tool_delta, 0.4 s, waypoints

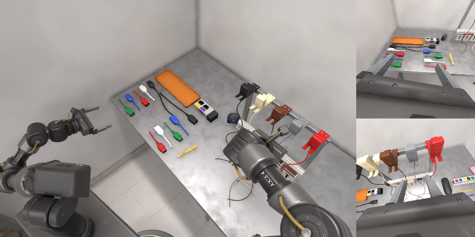R 282 749 426, 60 64 48, 63 0 -78, 50. L -432 923 700, 70 38 61, 58 19 -79, 110. Camera 1191, -6 81 59, 100 7 0

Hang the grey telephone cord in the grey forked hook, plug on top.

R499500499500499500500 L500500500
